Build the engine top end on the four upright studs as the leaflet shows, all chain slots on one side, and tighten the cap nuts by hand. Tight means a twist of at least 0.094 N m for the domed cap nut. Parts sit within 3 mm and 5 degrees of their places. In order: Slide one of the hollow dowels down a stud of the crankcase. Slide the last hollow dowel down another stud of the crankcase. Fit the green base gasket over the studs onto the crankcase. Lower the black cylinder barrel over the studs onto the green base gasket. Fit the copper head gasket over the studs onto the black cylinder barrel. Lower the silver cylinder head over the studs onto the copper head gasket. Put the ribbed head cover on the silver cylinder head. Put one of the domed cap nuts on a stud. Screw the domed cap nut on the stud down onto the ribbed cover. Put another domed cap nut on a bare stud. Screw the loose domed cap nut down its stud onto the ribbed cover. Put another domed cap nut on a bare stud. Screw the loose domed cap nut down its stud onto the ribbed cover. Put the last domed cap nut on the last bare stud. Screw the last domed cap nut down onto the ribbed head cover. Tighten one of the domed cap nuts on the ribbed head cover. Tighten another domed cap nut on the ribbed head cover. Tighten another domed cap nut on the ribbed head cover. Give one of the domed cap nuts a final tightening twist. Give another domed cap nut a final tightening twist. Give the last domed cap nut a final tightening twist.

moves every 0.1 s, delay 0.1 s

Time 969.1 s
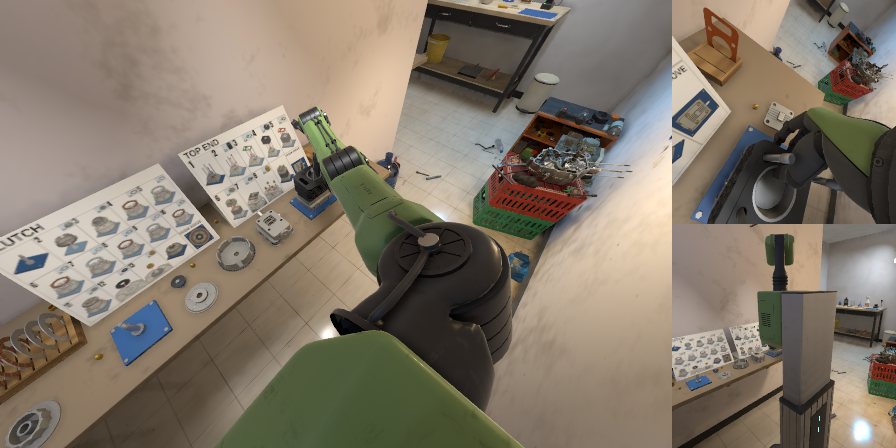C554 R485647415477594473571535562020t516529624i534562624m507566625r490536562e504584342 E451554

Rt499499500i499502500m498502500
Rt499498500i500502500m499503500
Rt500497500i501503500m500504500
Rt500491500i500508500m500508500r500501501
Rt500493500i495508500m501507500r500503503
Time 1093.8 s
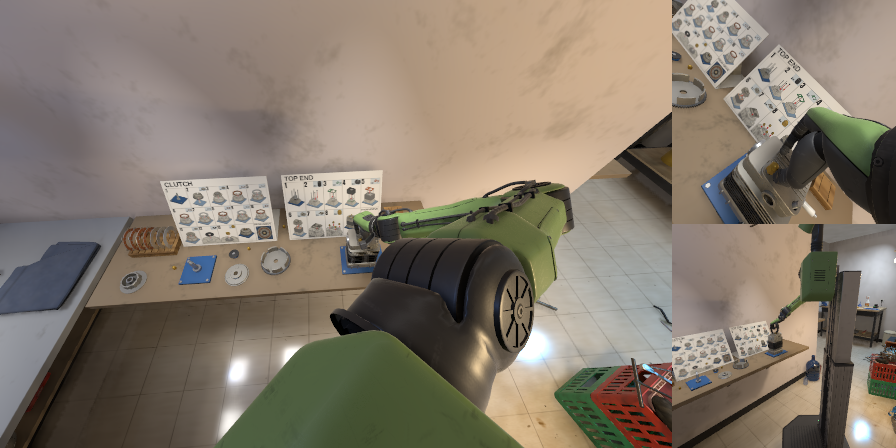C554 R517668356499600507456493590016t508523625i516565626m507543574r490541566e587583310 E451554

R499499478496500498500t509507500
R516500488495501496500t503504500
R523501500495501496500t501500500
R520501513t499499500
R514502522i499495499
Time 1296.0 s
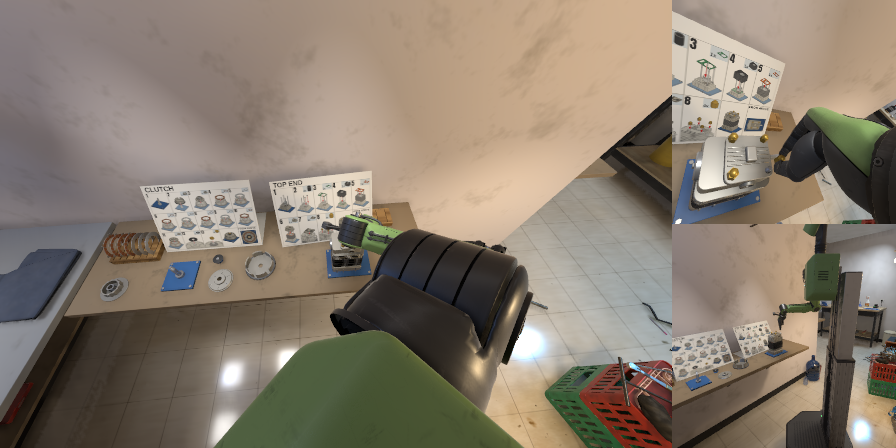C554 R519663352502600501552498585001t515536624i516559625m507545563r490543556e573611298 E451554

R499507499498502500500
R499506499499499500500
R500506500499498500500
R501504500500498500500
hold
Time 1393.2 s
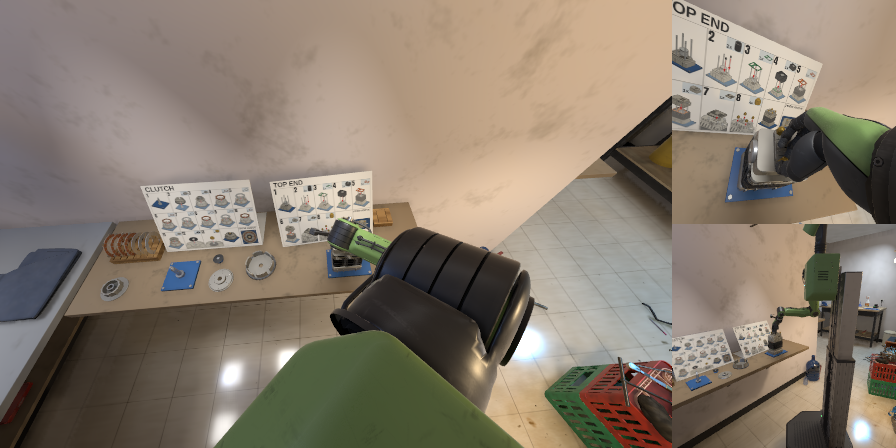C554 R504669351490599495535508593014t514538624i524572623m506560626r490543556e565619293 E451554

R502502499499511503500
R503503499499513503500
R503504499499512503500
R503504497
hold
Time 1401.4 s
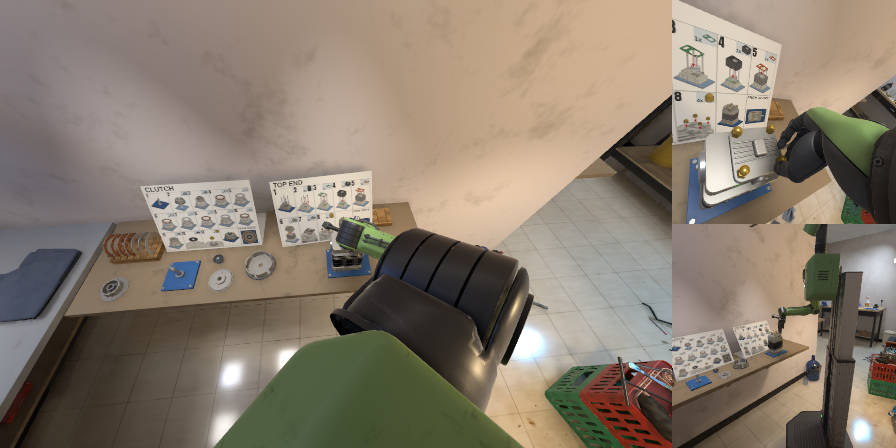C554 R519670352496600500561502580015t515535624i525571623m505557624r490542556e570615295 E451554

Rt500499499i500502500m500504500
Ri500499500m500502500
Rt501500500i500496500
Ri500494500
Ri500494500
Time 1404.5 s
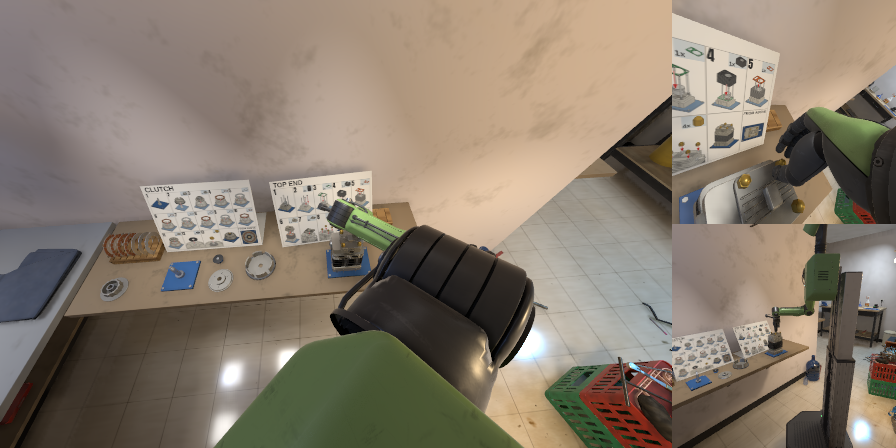C554 R518669367501600500568499573020t515530625i524564625m506564625r490540566e559617303 E451554

hold
Rt500505500i500496500m500497500
Ri500495500m500496500
Rt500505500i500495500m500496500
Rt500500499i500496500m500496500
Rt500502499i500499500m500498500
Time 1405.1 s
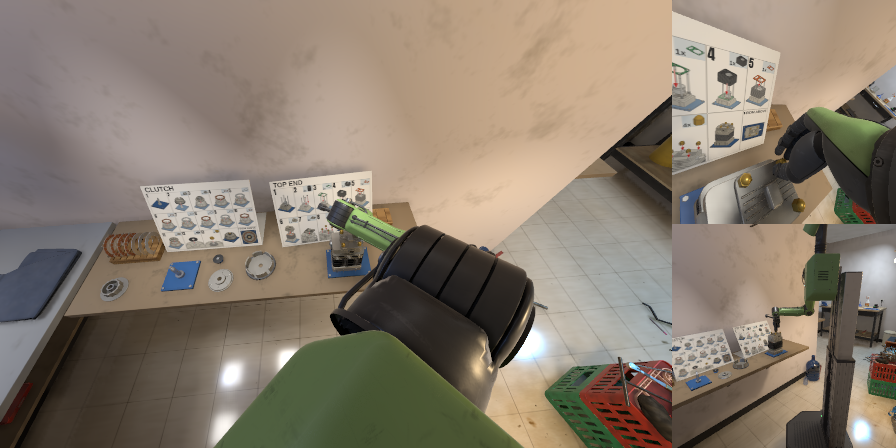C554 R518669367501600500568499573012t515532625i524558625m506559625r490540566e560617303 E451554

Rt501513496i499496498m500496498r500500499
Rt503529489i497489495m499490495r500500497
Rt505542477i496482491m499483490
Rt506546472i497482491m498481489r500500497
Rt506543474i498484492r500500497
Rt506542475
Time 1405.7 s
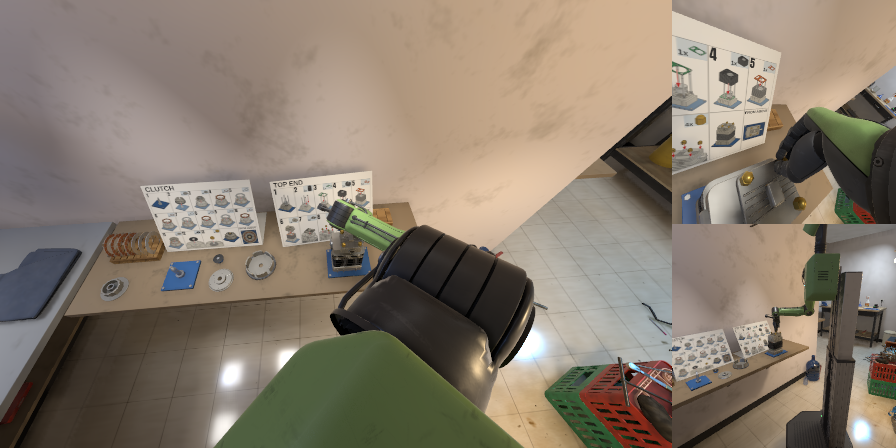C554 R518669367501600500568499573003t515537624i520552623m506557624r490540563e560617303 E451554

R503500501t505539477i499487494m498482490r500500497
Rt504535482i498493497m497486493
Rt503529486i500505502m498488494r500501497
Rt502523490i501510504m500490495r500501497
R504500501500501500500t502520492m501491496
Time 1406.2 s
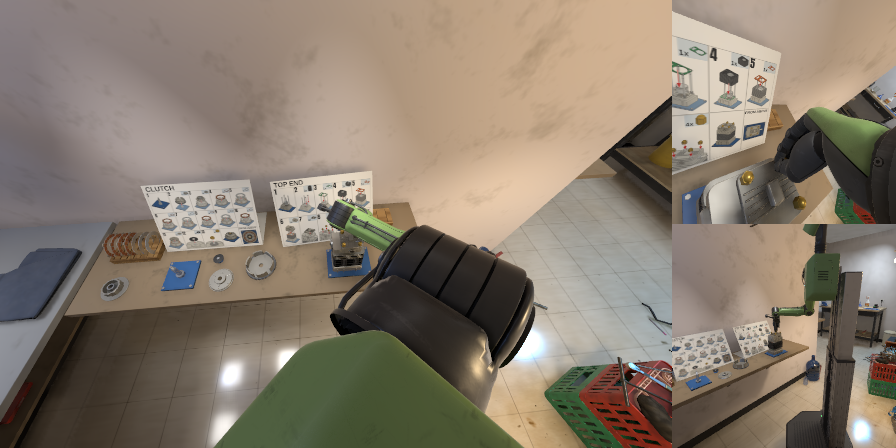C554 R518669367501600500568499573000t515538623i521544619m505558624r490541558e560617303 E451554

Ri502510504m500489494r500501498
R504501502t502519492i502509504
Rr500502499
Rt501520492i502510505m499488494
Ri501513503
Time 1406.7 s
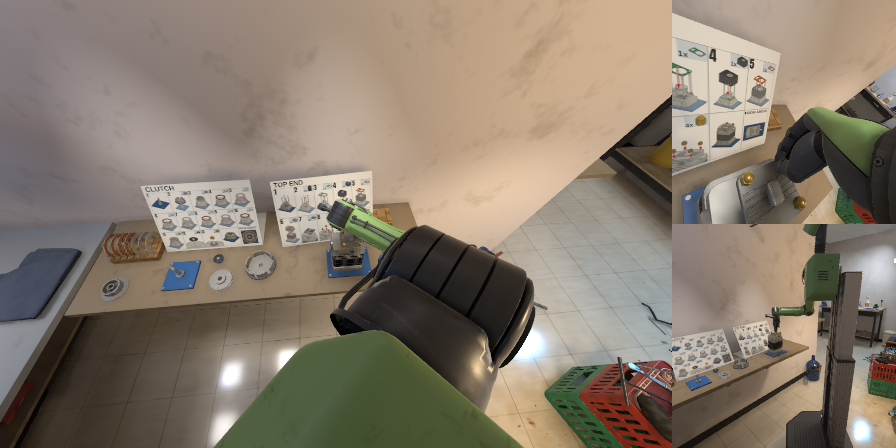C554 R517669367500600501569499573000t515537624i521545620m506558624r490543556e560617304 E451554

Ri500511501
Ri499510501
R504501501i499514503
Ri499519505m501489494
Ri502521507
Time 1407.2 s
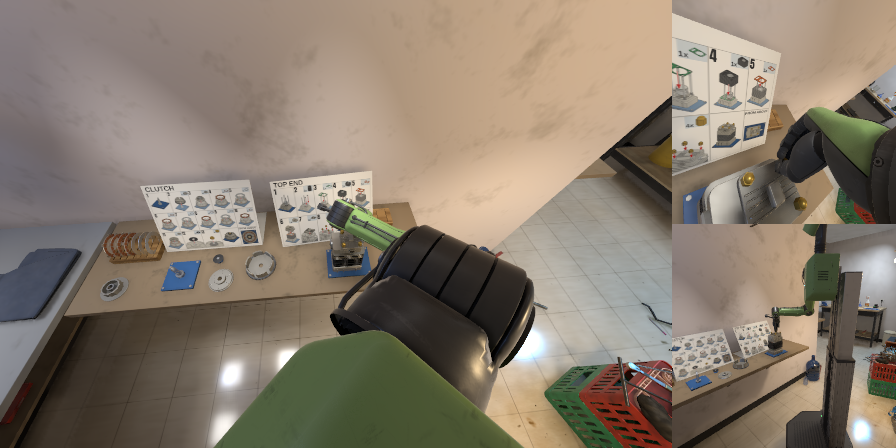C554 R517669367500600501569499573008t516537624i520561622m505557624r490544556e560617303 E451554

hold
hold
hold
R502500502500505500500
R502500502501511501500
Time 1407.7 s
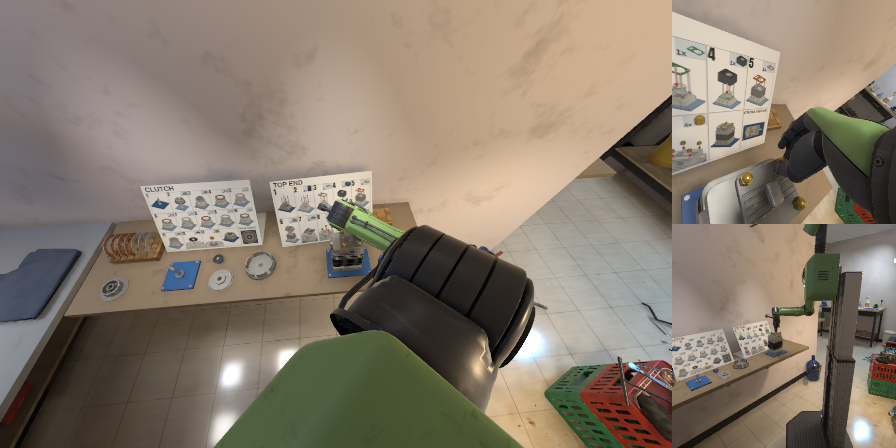C554 R517669367500600500570500571014t516536624i523572626m507557624r490544556e559618304 E451554

R502500502501513501500
R502500502500512501500
R502500502500508500500
hold
hold
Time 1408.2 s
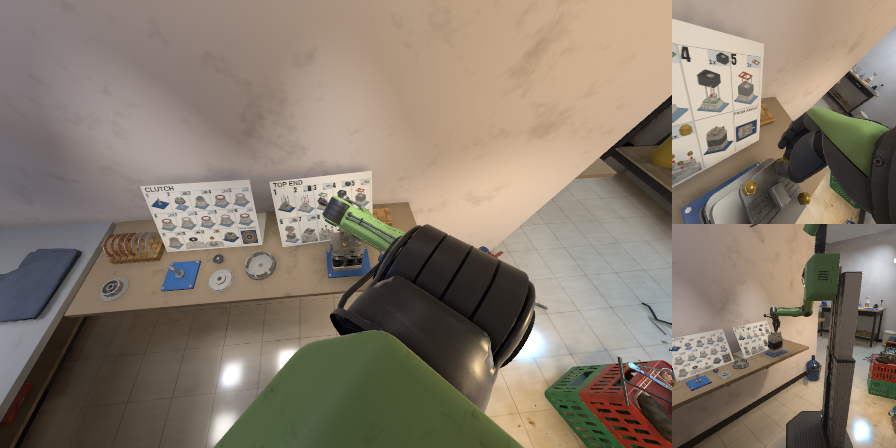C554 R517669367499600501581500559015t515536624i523573626m507558624r490544556e556619304 E451554

R502500501500501500500t501516494i501497499m499491496
Rt500506499i500499500m500497499
Rt500499500i500501500m500501500
Rt500498500i499504501m500502500
Rt500498499i500505500m500504500
Ri500502500
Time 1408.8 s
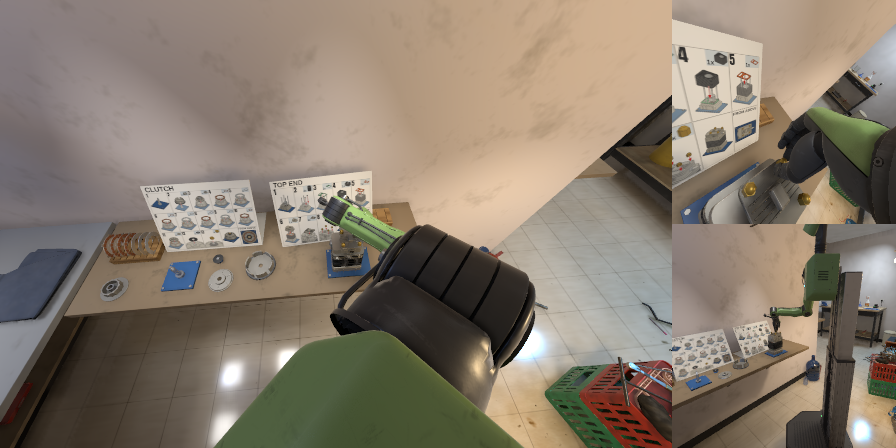C554 R517669367499600501581500558020t514532625i523574626m507560624r490544556e555619304 E451554

Ri500498500
Ri500495500
Ri500494500
Ri500495500
hold
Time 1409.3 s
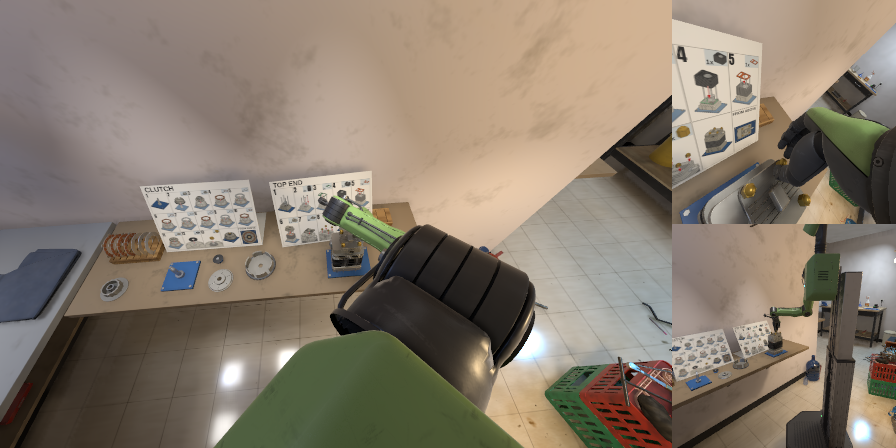C554 R518669367499600501581500558020t514531624i523570626m507562624r490544556e555619304 E451554

hold
R500496500t500503500i500497500m500498500
R500492500500500499500
R499490500500499499500
R498489500500497499500t500503500
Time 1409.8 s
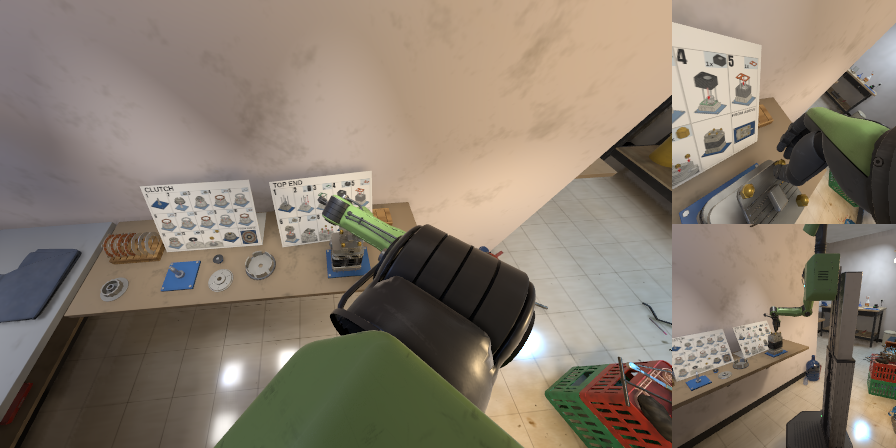C554 R518667367500600501581499558016t514533624i523566626m507561624r490544556e555618305 E451554

R493487499500490499500t500497500m500503500r500498503
R487487499499482500500t500495501m499504501r500499505
R482492498499475500500t500495500i501499500r500499505
R479498497499470500500r500499506
R477502495500468500500r500499505
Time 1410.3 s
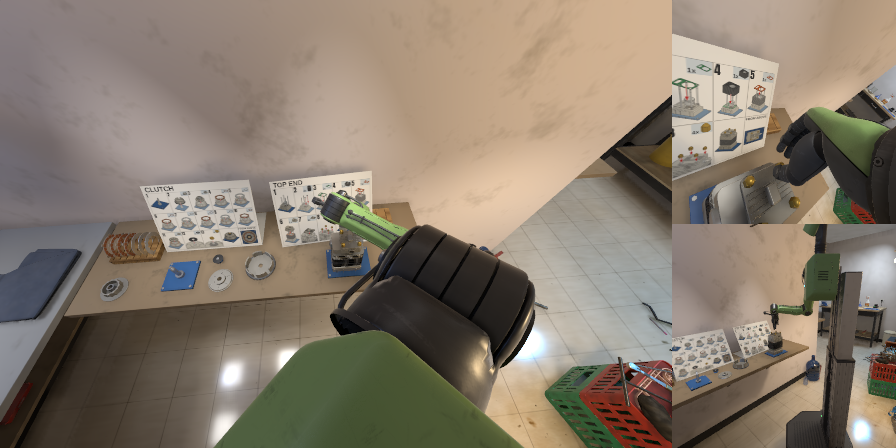C554 R512662366501600500560499580020t514530624i523565626m506564625r490542561e559617304 E451554

R478504495500470500500r500499504
R483508496500478500500r500499502
R489511497500487501500
R495512499499494501500
R498510500499498501500
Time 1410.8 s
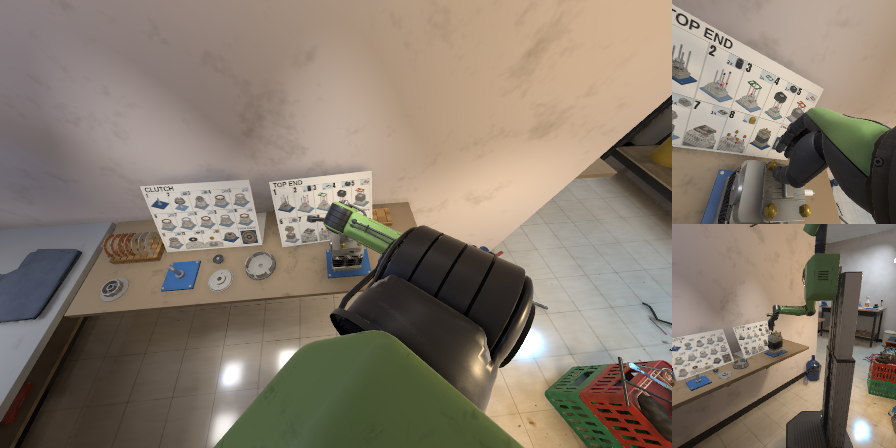C554 R503665365500600500524500597021t514529624i524565626m506564625r490540566e561618300 E451554

R499509500499500501500
R499508499
R500505499
R500502500
R500500500500500500500
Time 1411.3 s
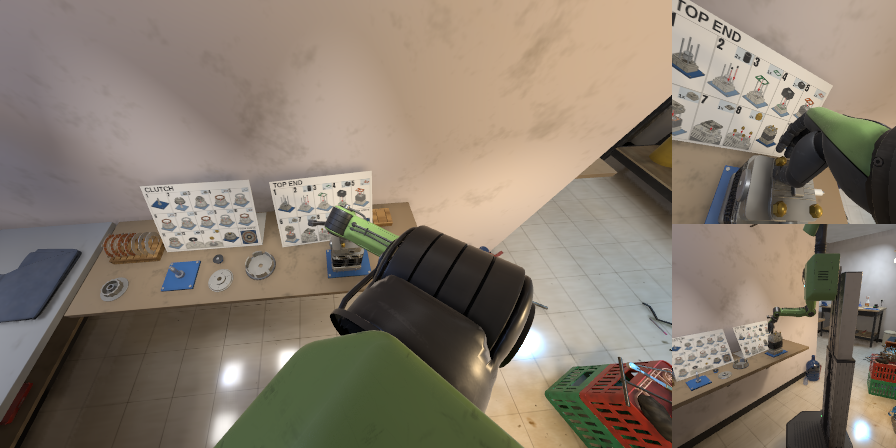C554 R503669364499600499523501597021t514529624i524565626m506564625r490540566e560619299 E451554

hold
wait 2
R499500500t501504500i500494499m500495500
R499500501
Ri500494500m500495500
Rt500503500i500496500m500496500
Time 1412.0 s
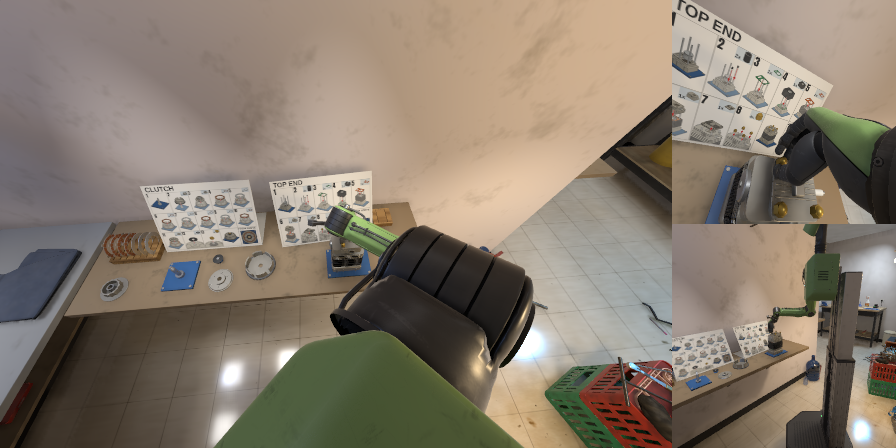C554 R503669365499600499523501597012t515533624i524559625m506560625r490540566e560619299 E451554

Rt500503500m500497500
Rt500504500m500499500
Rt502517494i498492497m499491496r500500499
Rt504533484i496484493m499483491r500500497
Rt505538478i496482491m499480488
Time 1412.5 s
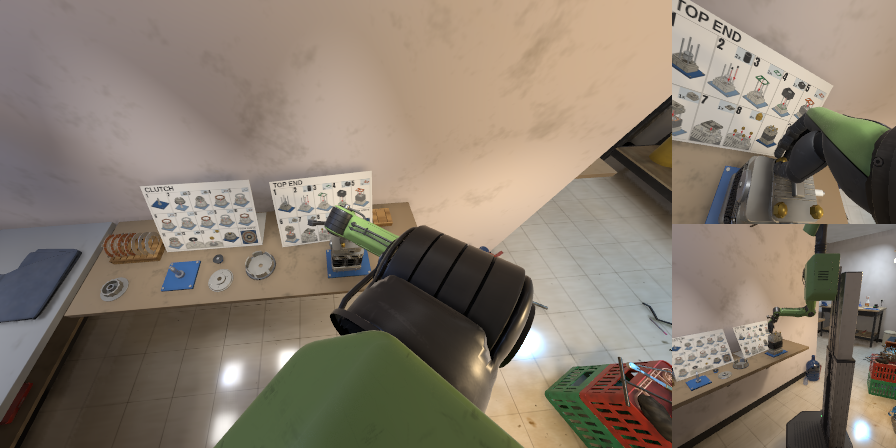C554 R503669365499600499523501597004t516536624i522552624m507558625r490540564e560619299 E451554

Rt504533482i498487493m498482489r500500497
Rt503531484i498488494m497482490r500500497
Rt503528487i499498500m501482491
Rt502523490i499499501m501485493r500500497
Rt501520492i500501501m501486494
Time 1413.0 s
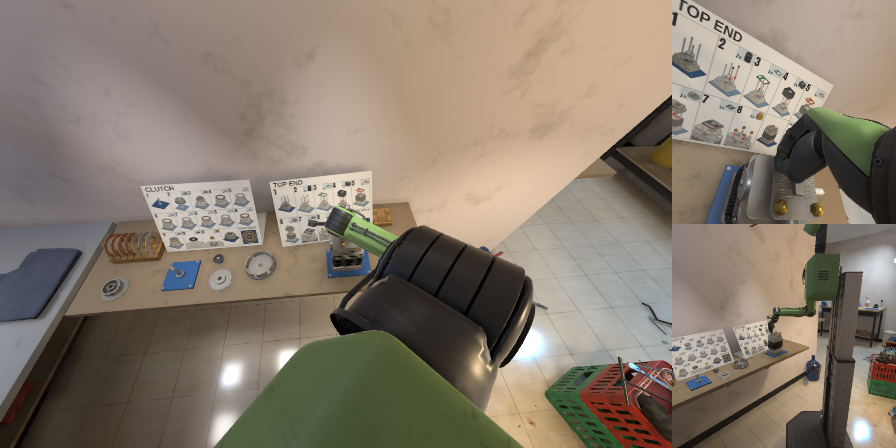C554 R503669364499600499523501597000t516539623i521543620m502554624r490540560e560619300 E451554

Rt502519492i503511505m503491495r500501498
Ri502514504m502487494
Rt501517493i500513503m501486493
Ri499512502m501486492
Rt501517492i499515503m502488494
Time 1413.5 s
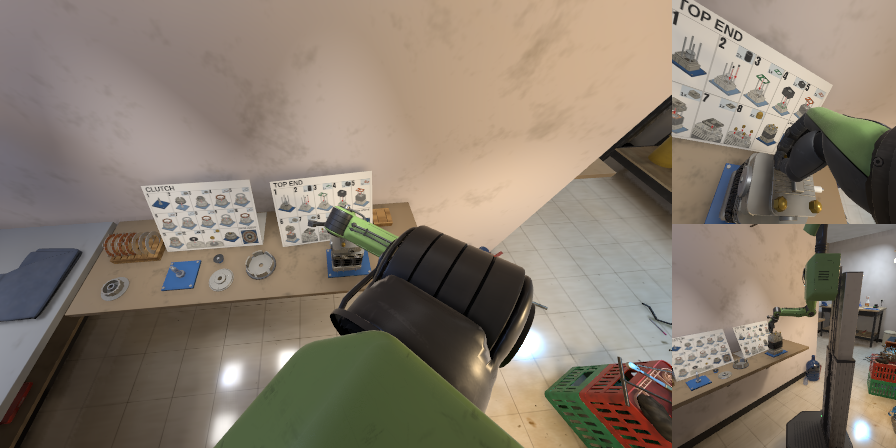C554 R503669364500600498523502597000t517541622i522547620m503557626r490541558e560619300 E451554

Ri499519505
Ri498522507
hold
hold
hold
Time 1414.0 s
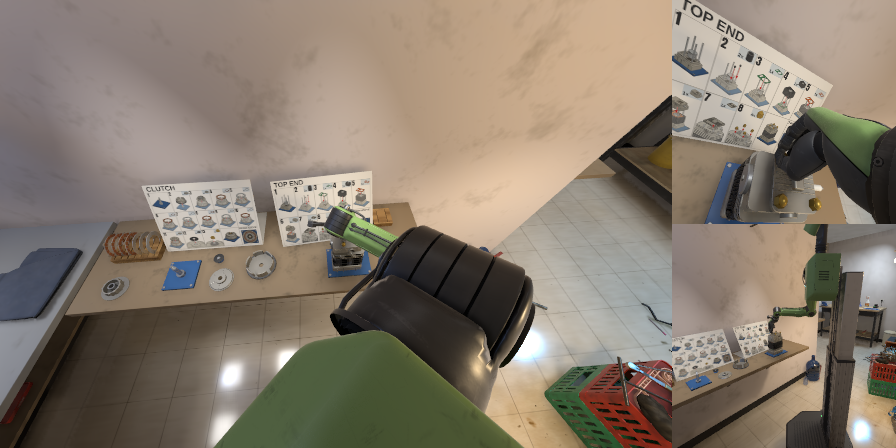C554 R503669364500600498522502597000t517546620i523551622m503560627r490541558e560620301 E451554

Rt500508496i503515505m502488495
Rt500502498i502506502m501496498
Rt499497500i501503501m500501500
Rt499496499i501505501m499503500
Rt499497499i502508502m499505500
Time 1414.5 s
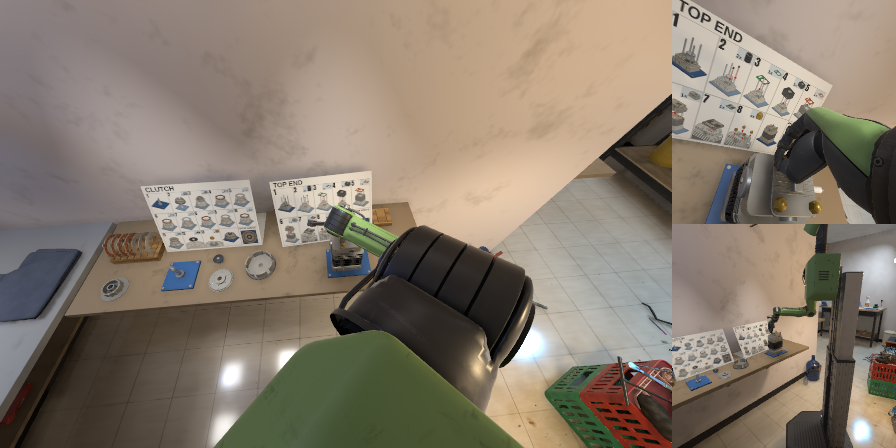C554 R502669365499600499523501597002t516539621i523551621m503561627r490541558e560619300 E451554

Rt500498499i502508502m499505500
Rt499493501i500510502m502505499r500499504
Rt499491503i500508502r500499506
Rt499490503i499507502m503501499r500499506
Rt499494502r500500504
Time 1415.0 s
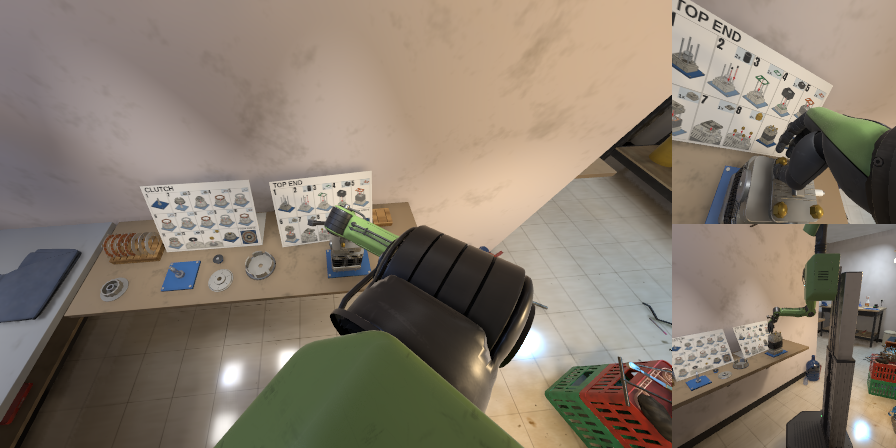C554 R503669365499600499523501597023t515528623i524565625m505567625r490540564e560619299 E451554

Rt500498501
hold
Rt500501500r500500501
Rt500502500
Rt500501500
R499499500
R500494499501500500500
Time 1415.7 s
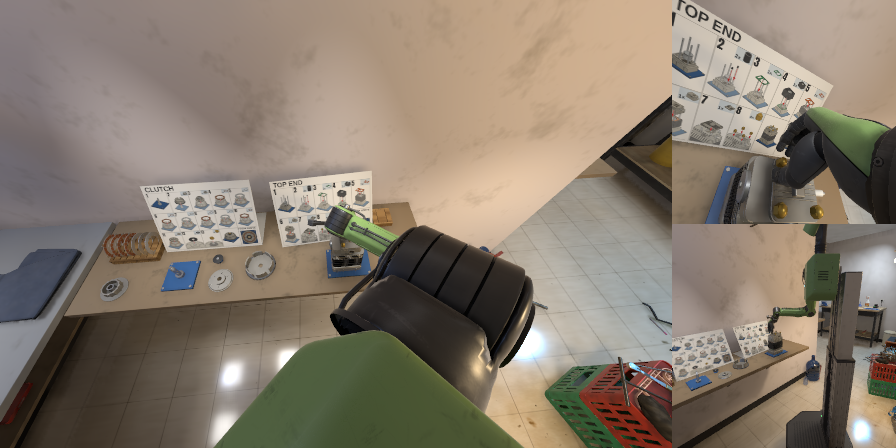C554 R503669365499600499523501597025t515527624i524566625m506567625r490540566e560619299 E451554

R500489499
R502485498502500499500
R504482496502501498500
R510477490502502496500
R517475483502503495500
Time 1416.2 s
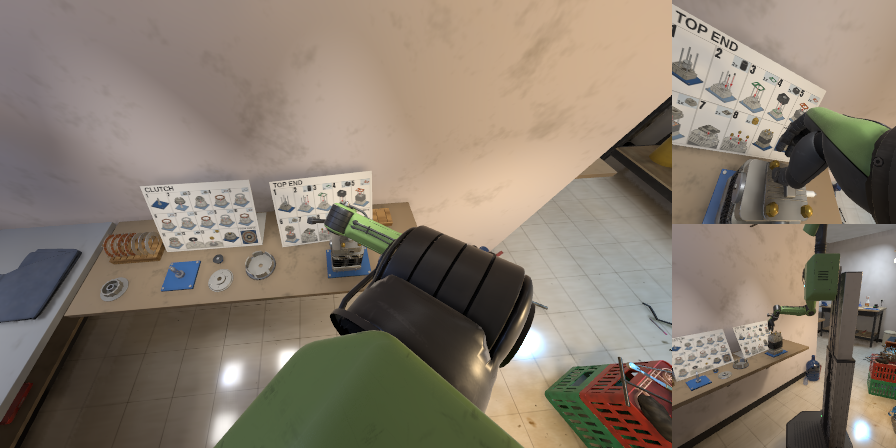C554 R504662363501600502524498597025t515527624i524566625m506567625r490540566e564616301 E451554

R524477475501504494500
R527482470500504494500
R526486471500504494500
R523488474500504495500
R517491480499503496500
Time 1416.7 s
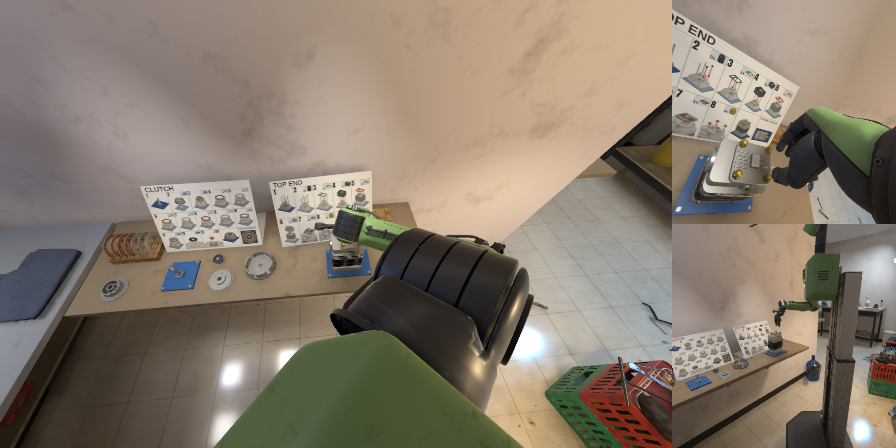C554 R517652350512599503530493595025t515527624i524566625m506567625r490540566e576606302 E451554

R512493485499502496500
R508495489
R506496492500501498500
R504498495
R502499497
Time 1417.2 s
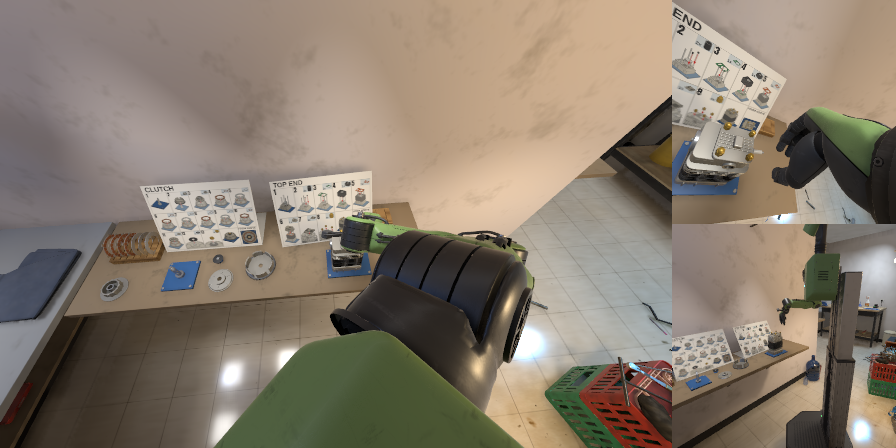C554 R523648343516599503532492594025t515527624i524566625m506567625r490540566e580603301 E451554

hold
hold
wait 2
Rt500495500i500505500m501505500
Rt500487500i500513500m501513500
hold
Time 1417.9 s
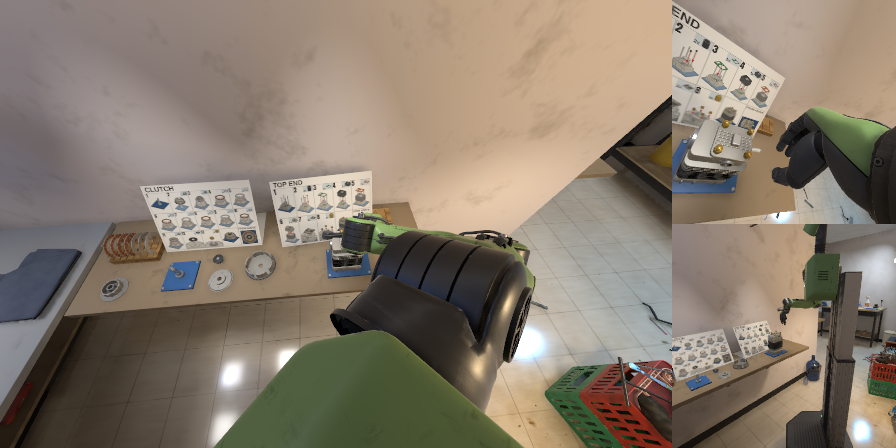C554 R523648343517599502532492594030t515525624i524569625m506569625r490540566e580603301 E451554

hold
hold
hold
hold
hold
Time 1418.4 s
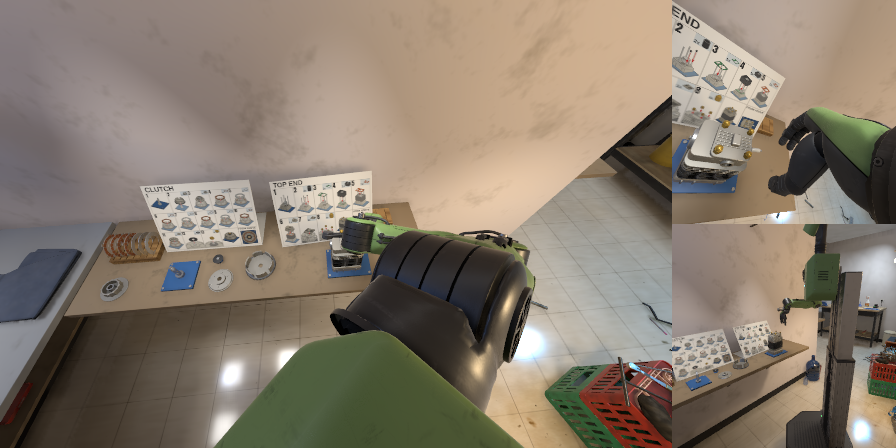C554 R523648343517599502532492594051t515514624i524579625m507580625r490540566e580603301 E451554

hold
hold
hold
hold
hold
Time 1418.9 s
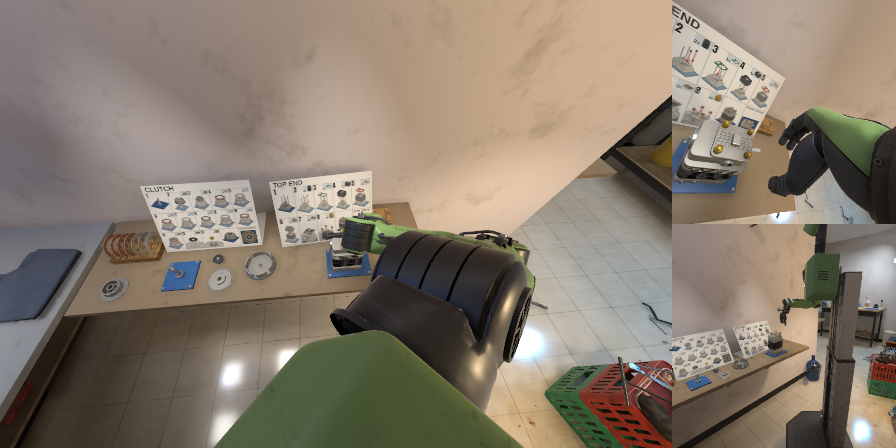C554 R523648343517599502532492594051t515514624i524579625m507580625r490540566e580603301 E451554

done
